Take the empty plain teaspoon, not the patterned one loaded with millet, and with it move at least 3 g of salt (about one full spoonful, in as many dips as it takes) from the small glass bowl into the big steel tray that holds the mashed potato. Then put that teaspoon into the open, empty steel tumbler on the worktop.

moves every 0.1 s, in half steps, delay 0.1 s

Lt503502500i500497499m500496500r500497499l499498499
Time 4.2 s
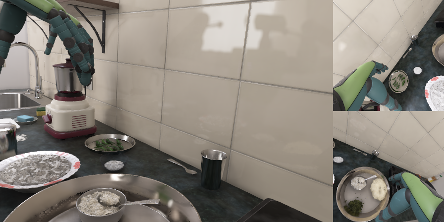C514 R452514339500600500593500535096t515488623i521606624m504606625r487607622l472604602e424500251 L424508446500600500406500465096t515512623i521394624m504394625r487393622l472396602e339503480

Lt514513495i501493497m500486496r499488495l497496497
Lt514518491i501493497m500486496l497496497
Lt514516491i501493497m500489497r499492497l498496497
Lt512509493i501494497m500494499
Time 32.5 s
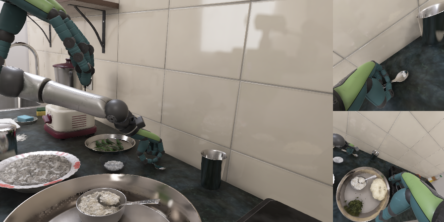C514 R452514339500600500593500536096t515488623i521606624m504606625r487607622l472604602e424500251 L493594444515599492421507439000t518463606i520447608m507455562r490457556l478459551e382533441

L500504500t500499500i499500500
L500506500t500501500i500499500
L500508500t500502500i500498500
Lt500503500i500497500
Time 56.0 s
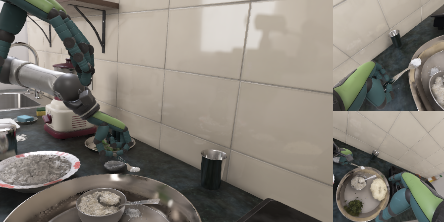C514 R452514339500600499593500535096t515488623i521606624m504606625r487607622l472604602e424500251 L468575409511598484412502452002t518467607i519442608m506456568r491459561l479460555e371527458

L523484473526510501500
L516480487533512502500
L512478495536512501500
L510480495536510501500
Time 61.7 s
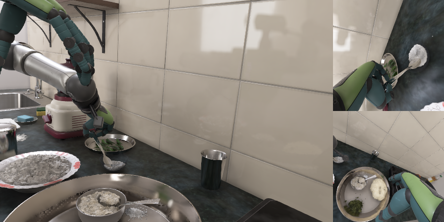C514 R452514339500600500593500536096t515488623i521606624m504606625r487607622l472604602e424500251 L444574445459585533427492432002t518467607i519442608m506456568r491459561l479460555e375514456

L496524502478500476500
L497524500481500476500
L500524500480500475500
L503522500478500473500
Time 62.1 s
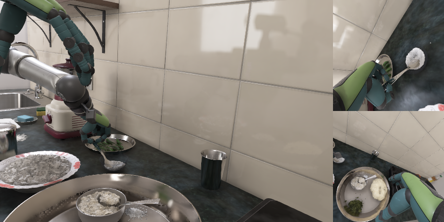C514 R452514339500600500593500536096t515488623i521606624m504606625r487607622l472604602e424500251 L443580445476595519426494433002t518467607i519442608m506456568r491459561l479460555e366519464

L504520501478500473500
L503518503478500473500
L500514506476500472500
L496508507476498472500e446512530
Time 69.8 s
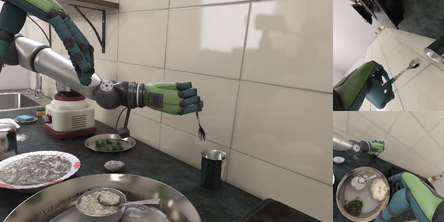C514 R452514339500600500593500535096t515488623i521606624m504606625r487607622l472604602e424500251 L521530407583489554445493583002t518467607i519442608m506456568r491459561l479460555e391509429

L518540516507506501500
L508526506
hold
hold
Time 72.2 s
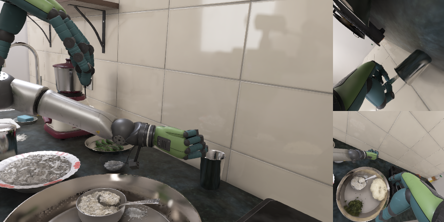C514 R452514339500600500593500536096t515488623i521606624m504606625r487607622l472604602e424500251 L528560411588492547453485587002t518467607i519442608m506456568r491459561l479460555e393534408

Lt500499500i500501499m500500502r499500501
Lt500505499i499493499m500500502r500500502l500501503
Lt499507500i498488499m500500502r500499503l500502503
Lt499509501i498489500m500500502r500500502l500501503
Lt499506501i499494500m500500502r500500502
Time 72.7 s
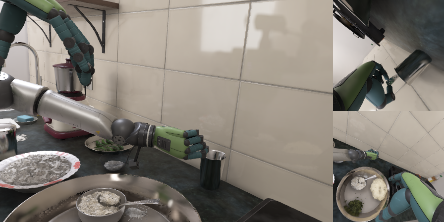C514 R452514339500600500593500536096t515488623i521606624m504606625r487607622l472604602e424500251 L528560411588492547453485587010t517471606i518436607m506457571r490459564l479461558e393534408

Lt500503500m500500503
Lr500501501
hold
hold
L496488499499498502500
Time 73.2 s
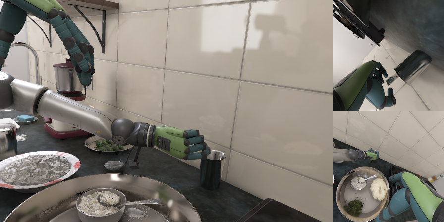C514 R452514339500600500593500535096t515488623i521606624m504606625r487607622l472604602e424500251 L528560411588492547453485587018t517476607i517430608m506457574r490460566l478461559e393534408

L493470496e490490573
L488458492500500500500e486498569
L485462484501502498500e485500555
L484464481e488490548
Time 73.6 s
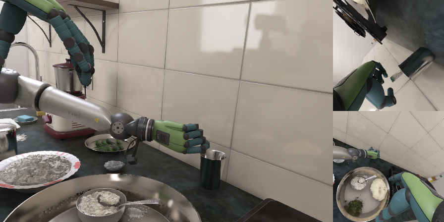C514 R452514339500600500593500536096t515488623i521606624m504606625r487607622l472604602e424500251 L526555410588493548452486586018t517476607i517430608m506457574r490460566l479461559e391533419

L483466483e493478539
L474460475e493454542
L460448461e493430549
L451442453e492420543
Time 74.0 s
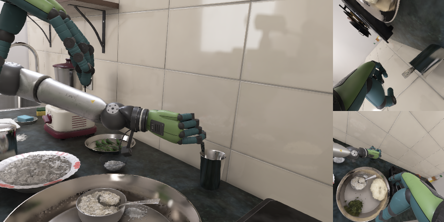C514 R452514339500600500593500536096t515488623i521606624m504606625r487607622l472604602e424500251 L522547405588492547452486587018t517476607i517430608m506457574r490460566l479461559e389527429

L449442452e493424530
L458452459
L469462468
L481476479
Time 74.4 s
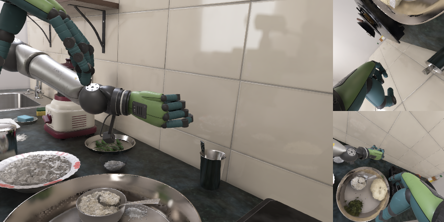C514 R452514339500600500593500536096t515488623i521606624m504606625r487607622l472604602e424500251 L511534396588492547452486587018t517476607i517430608m506457574r490460566l479461559e388512436

L492490491
hold
hold
hold
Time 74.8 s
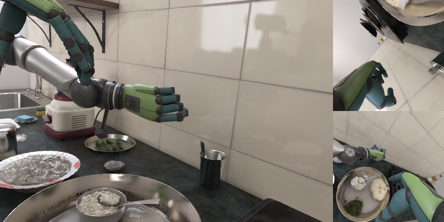C514 R452514339500600500593500535096t515488623i521606624m504606625r487607622l472604602e424500251 L509531393588492547452485587018t517476607i517430608m506457574r490460566l479461559e387509437

hold
hold
hold
hold
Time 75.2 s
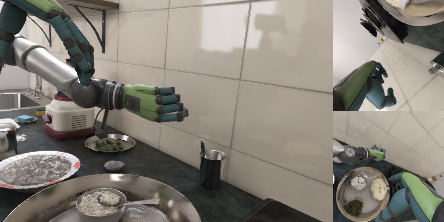C514 R452514339500600500593500535096t515488623i521606624m504606625r487607622l472604602e424500251 L509531393588492547452486587018t517476607i517430608m506457574r490460566l479461559e387509437

hold
hold
hold
hold
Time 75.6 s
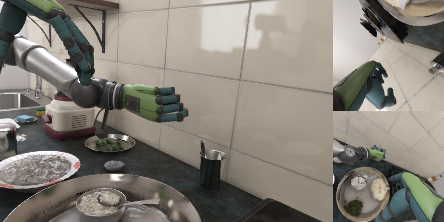C514 R452514339500600500593500535096t515488623i521606624m504606625r487607622l472604602e424500251 L509531393588492547452486587018t517476607i517430608m506457574r490460566l479461559e387509437

done
